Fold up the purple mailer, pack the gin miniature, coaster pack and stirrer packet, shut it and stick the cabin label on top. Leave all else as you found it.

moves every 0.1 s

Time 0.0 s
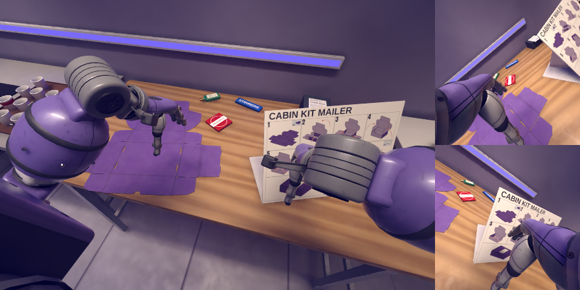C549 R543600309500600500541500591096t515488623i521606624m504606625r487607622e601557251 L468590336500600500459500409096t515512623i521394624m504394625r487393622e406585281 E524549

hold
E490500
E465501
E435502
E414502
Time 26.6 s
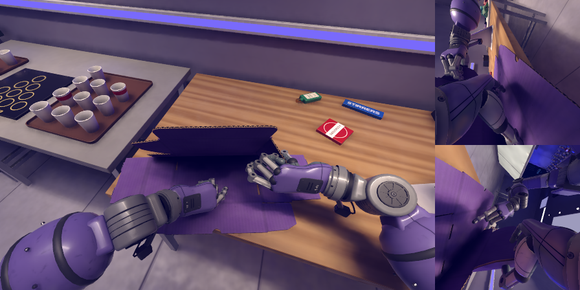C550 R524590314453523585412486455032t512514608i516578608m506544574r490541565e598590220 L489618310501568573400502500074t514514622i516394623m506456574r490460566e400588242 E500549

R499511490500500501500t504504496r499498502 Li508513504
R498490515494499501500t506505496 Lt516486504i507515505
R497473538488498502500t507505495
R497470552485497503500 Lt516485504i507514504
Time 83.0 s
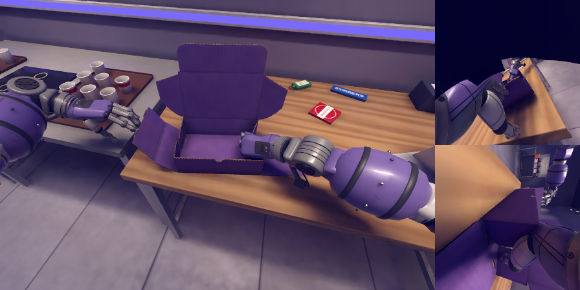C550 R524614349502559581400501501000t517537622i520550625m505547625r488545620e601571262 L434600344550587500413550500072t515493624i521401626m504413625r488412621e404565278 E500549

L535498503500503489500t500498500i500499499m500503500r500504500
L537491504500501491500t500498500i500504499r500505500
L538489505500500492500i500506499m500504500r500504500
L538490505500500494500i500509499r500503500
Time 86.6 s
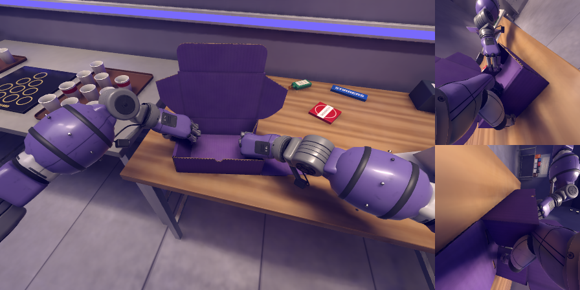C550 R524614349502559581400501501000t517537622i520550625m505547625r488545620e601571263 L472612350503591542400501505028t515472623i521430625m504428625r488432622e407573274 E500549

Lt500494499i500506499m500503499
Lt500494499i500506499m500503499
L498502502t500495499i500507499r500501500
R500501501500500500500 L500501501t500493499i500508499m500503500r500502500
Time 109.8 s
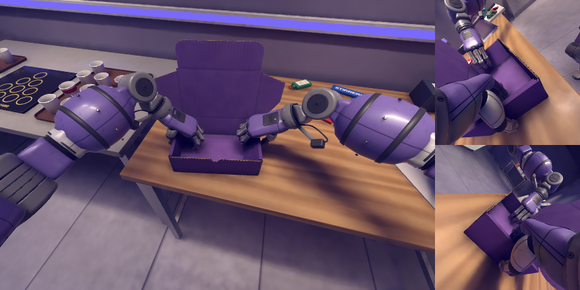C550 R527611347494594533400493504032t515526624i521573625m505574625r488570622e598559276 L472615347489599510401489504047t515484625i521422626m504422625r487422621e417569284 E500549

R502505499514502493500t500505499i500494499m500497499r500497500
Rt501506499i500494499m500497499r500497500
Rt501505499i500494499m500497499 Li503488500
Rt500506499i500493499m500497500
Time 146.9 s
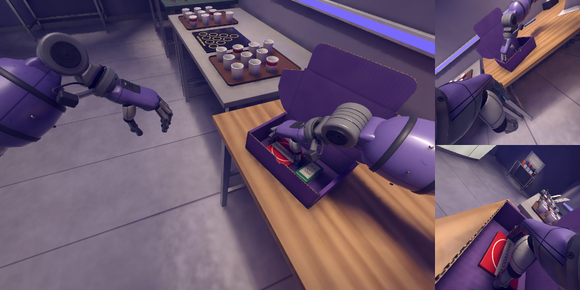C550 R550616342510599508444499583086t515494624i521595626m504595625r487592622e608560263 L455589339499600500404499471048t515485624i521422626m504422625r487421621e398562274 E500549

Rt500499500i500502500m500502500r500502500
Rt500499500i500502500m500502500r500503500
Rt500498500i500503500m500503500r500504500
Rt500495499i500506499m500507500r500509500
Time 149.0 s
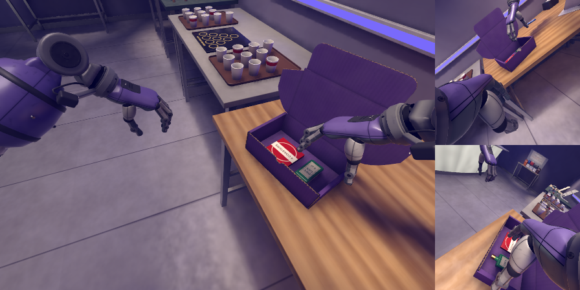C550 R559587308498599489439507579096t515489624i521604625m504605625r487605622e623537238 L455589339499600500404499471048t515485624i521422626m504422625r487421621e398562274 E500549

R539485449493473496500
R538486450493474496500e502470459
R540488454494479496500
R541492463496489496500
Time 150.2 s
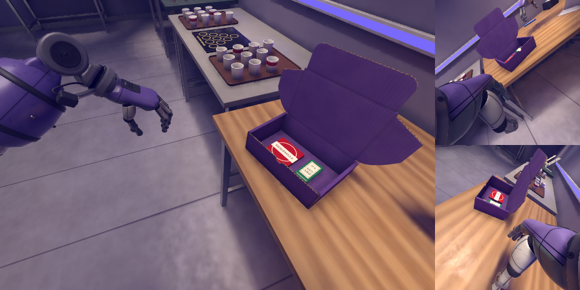C550 R617584278503598480473520594096t515489624i521604625m504605625r487605622e616506197 L455589339499600500404499471048t515485624i521422626m504422625r487421621e398562274 E500549

R553508496504535497500e496492497
R553508496503535496500e498492502
R553508497503535496500e499490508
R553509497503535496500
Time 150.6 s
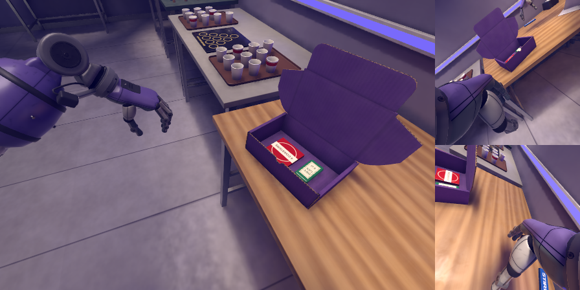C550 R639588276498599484522516596096t515489624i521604625m504605625r487605622e615503198 L455589339499600500404499471048t515485624i521422626m504422625r487421621e398562274 E500549

R553508497504535496500
R554509496503535496500
R553509496503534496500
R554509497503535496500
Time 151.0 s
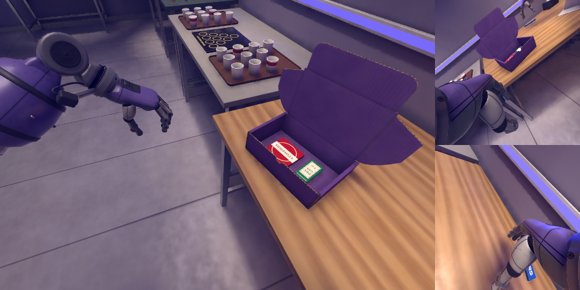C550 R660591275496599490565510575096t515489624i521604625m504605625r487605622e616501206 L455589339499600500404499471048t515485624i521422626m504422625r487421621e398562274 E500549

R553509497504535496500
R552509497504535496500
R551510497503535496500
R549513497503533497500
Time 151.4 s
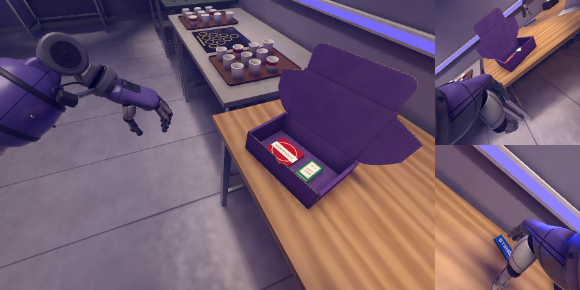C550 R682594273497600496594504535096t515489624i521604625m504605625r487605622e621508215 L455589339499600500404499471048t515485624i521422626m504422625r487421621e398562274 E500549

R543518497502529497500
R536524498502524497500
R525523499501517497500
R511513500500508498500
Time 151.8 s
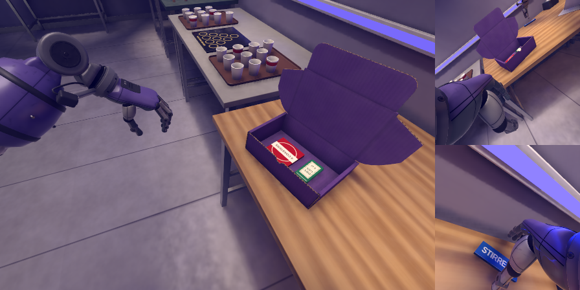C550 R697602272499600500600501501096t515489624i521604625m504605625r487605622e624522223 L455589339499600500404499471048t515485624i521422626m504422625r487421621e398562273 E500549

R502503500500502499500
hold
hold
R500510500t500508501i500492501m500495500r500495500
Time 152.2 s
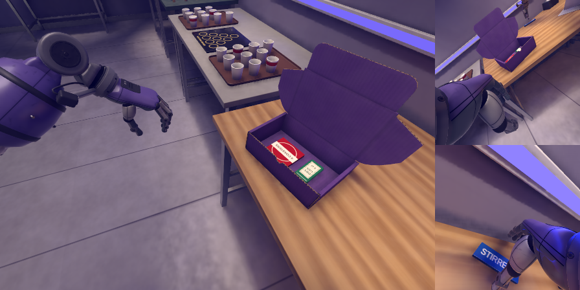C550 R698603272500600500600500500096t515489624i521604625m504605625r487605622e624523224 L455589339499600500404499471048t515485624i521422626m504422625r487421621e398562274 E500549

R501518500500501500500t500514501i500486501m500489500r500489500
R501521500t500514500i500487500m500488500r500488500
R501518500t500511500i500489500m500488500r500488500
R500515499t500511500i500489500m500488500r500488500
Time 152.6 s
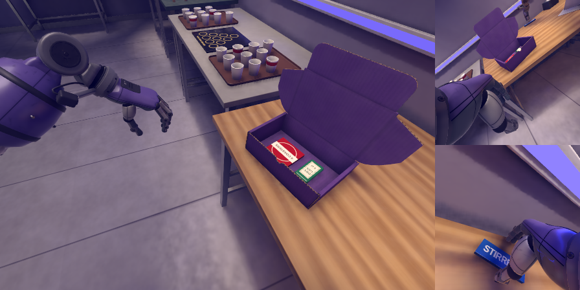C550 R698610272500600500600500499071t515505624i521589625m504592625r487592622e624528226 L455589339499600500404499471048t515485624i521422626m504422625r487421621e398562274 E500549

R500514499t500513500i500488500m500488500r500488500
R500514500t500513500i500489500m500488500r500488500
R500512501t500510500i500488500m500488500r500488500
R500507500t500509500i500495500m500488500r500489500
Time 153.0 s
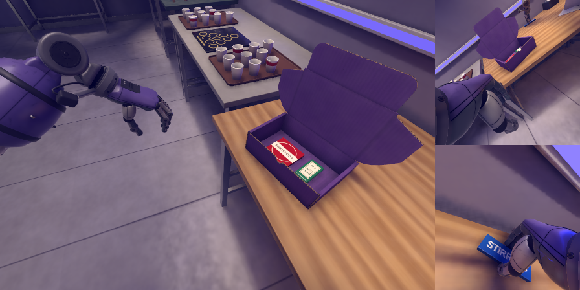C550 R698616272500600500600500499042t515519625i521575626m504577625r487577622e624531227 L455589339499600500404499471048t515485624i521422626m504422625r487421621e398562274 E500549

Rt500502500i500494500m500495500r500495500
Rt500499500i500498500m500498500r500495500
Rt500505499i500495499m500499499r500499500
Rt501513497i500492498m500498499r500498499
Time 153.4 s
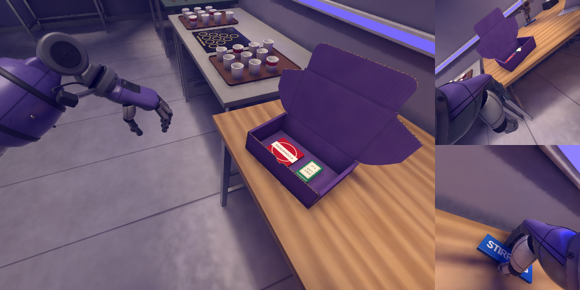C550 R698616272500600500600500499036t515520625i521571625m504572625r487571622e625531227 L455589339499600500404499471048t515485624i521422626m504422625r487421621e398562274 E500549

Rt501519496i500490498m500496499r500498499
Rt501517496m500496499
Rt501518496i499489498m500494499r500498500
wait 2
R499487500
R495473501500497500500
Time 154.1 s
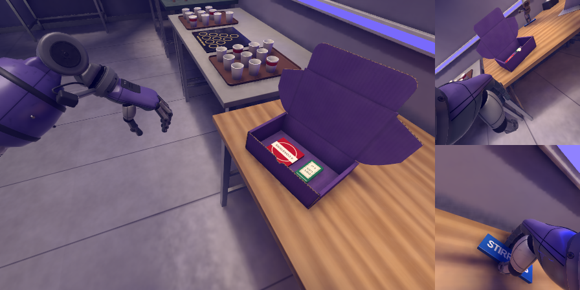C550 R698615272500600500600500499035t515521624i521571626m504571625r487571622e624530227 L455589339499600500404499471048t515485624i521422626m504422625r487421621e398562274 E500549

R486461502499490501500
R474459502498482502500e494456475
R461465503497474503500
R450474503497468503500
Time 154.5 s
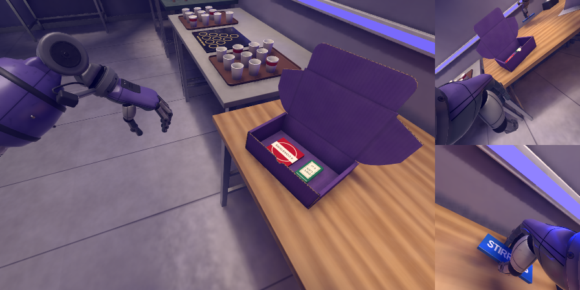C550 R688600273499600498598502521035t515521624i521571626m504571625r487571622e623514218 L455589339499600500404499471048t515485624i521422626m504422625r487421621e398562274 E500549

R445483504497464504500
R444488504497463504500
R445491505497463504500
R445491505497463504500
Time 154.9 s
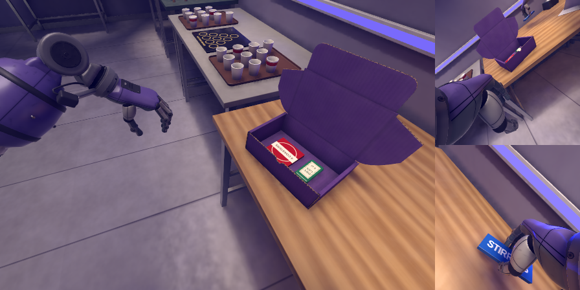C550 R666594274498600492575507565035t515521624i521571626m504571625r487571622e617501210 L455589339499600500404499471048t515485624i521422626m504422625r487421621e398562274 E500549

R444490505496463504500
R444490505496464504500
R445491505497464504500t500517496r501498499
R445490505497463504500
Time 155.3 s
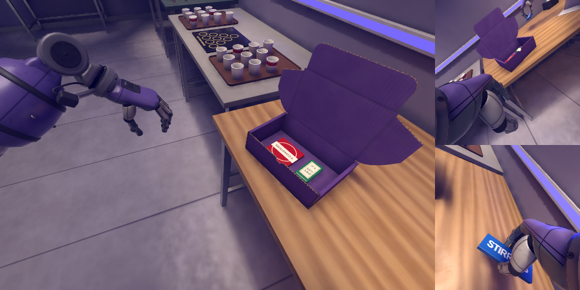C550 R644590276499599486534514593035t515521624i521571626m504571625r487571622e614499201 L455589339499600500404499471048t515485624i521422626m504422625r487421621e398562274 E500549

R445490505497463504500
R445490506496463504500
R445491506496463504500
R444491505496463504500
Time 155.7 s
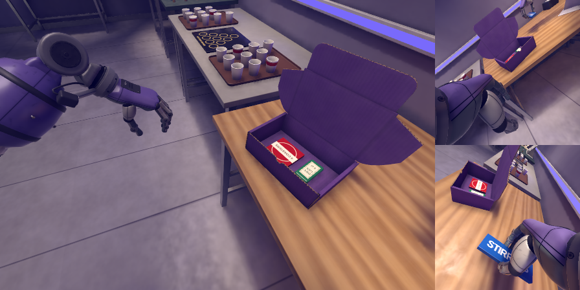C550 R622586278503598481483519597035t515521624i521571626m504571625r488570621e615504197 L455589339499600500404499471048t515485624i521422626m504422625r487421621e398562274 E500549

R444490505497464504500
R444490505497464504500
R444490505496463504500
R445491505496464504500
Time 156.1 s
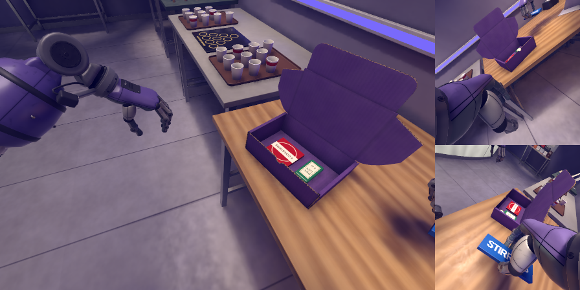C550 R599582279509597480438522575035t515521624i521571626m504571625r488570621e619509203 L455589339499600500404499471048t515485624i521422626m504422625r487421621e398562274 E500549

R444492509497468504500
R447495514499476504500t499517496i500489497r500499500
R451501526501492505500
R458508538503508505500
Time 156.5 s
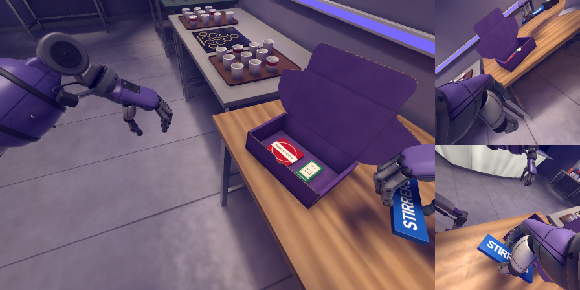C550 R578580285511598481416519550035t514521624i521570625m504571625r488571621e624520218 L455589339499600500404499471048t515485624i521422626m504422625r487421621e398562274 E500549

R461512546505519505500
R461514550506525505500
R460515552507528506500
R461515552507528505500e491537543
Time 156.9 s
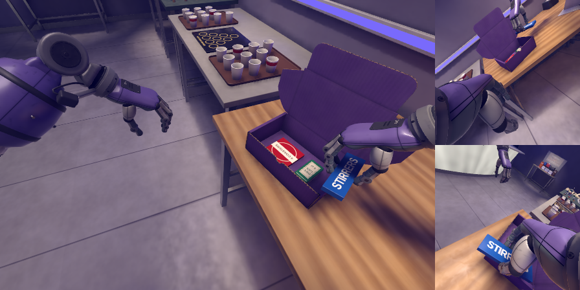C550 R562586305499599486434510575035t514521624i521570625m504571625r488571622e624535235 L455589339499600500404499471048t515485624i521422626m504422625r487421621e398562274 E500549

R465513551507527504500t502518496i500490498
R471510548506527502500
R481508547505531499500
R490505548504535496500
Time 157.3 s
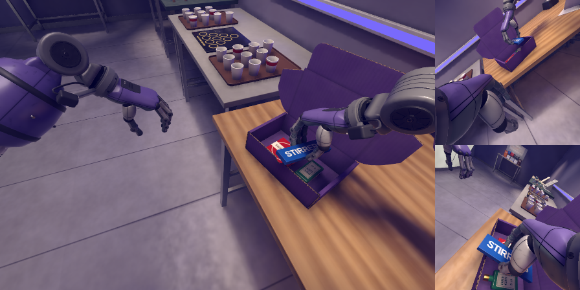C550 R549590325493600495468503595035t515521624i521570626m504571625r488571622e616549254 L455589339499600500404499471048t515485624i521422626m504422625r487421621e398562274 E500549

R496502548503537493500
R499500544503535493500
R500499528502523495500
hold
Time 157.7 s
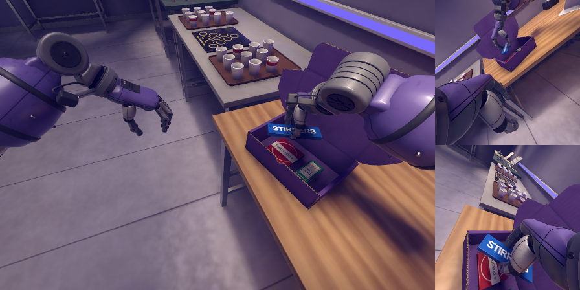C550 R548591341499600499511501599035t515521624i521570626m504571625r488571622e604557270 L455589339499600500404499471048t515485624i521422626m504422625r487421621e398562273 E500549

hold
R501501499501500499500
R501501500
hold
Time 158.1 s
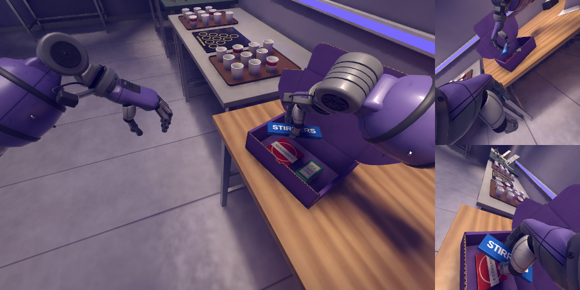C550 R548591342500600500513500599035t515521624i521570626m504571625r488571622e603557270 L455589339499600500404499471048t515485624i521422626m504422625r487421621e398562274 E500549

hold
R500500500
R500507500
R500519500
R500530500e500508495
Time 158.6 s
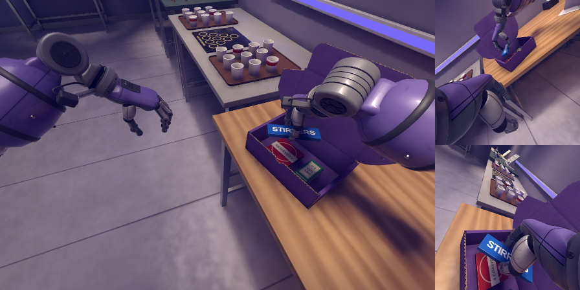C550 R549594342500600500513500599035t515521624i521570626m504571625r488571622e603558270 L455589339499600500404499471048t515485624i521422626m504422625r487421621e398562274 E500549

R500536500
R500535500
R500530500
R500522500
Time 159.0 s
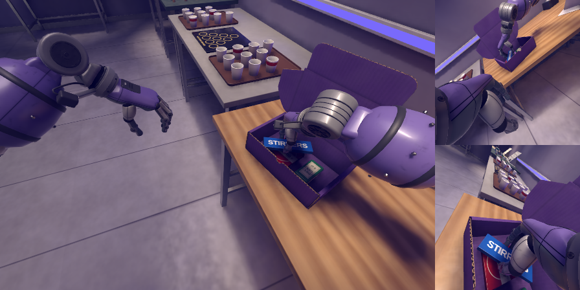C550 R549608342500600500513500599035t515521624i521570626m504571625r488571622e603563267 L455589339499600500404499471048t515485624i521422626m504422625r487421621e398562274 E500549

R500516500
R500510500
Rt502518497m500495498r499498500
hold
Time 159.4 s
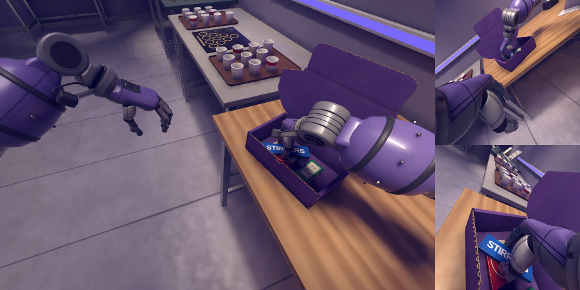C550 R549613342500600500513500599035t515521624i521570626m504571625r488571622e602565267 L455589339499600500404499471048t515485624i521422626m504422625r487421621e398562274 E500549

hold
hold
hold
R499499500
hold
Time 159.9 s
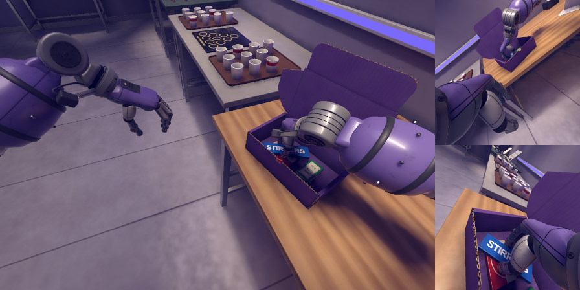C550 R549612342500600500513500599035t515521625i521571626m504571625r487571622e602565267 L455589339499600500404499471048t515485624i521422626m504422625r487421621e398562274 E500549

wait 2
Rt500509498i500495499m500497499
R500499500t501500500i500499500m500499500r500499500
Rt500499500i500501500m500501500r500501500
Rt500499500i500502500m500502500r500502500
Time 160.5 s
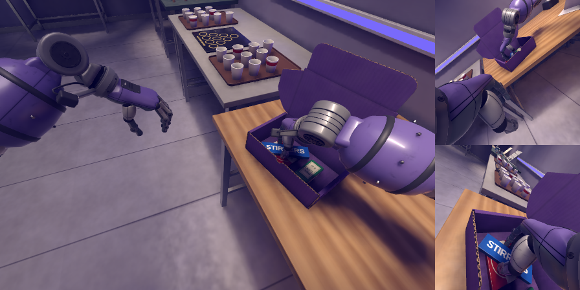C550 R548612342500600500513500599038t516519625i521572626m504571625r487571622e602565267 L455589339499600500404499471048t515485624i521422626m504422625r487421621e398562274 E500549

Rt500499500i500503500m500503500r500504500
Rt500498500i500503500m500503500r500504500
Rt500493500i500508500m500508500r500509500
Ri500508500m500508500r500509500
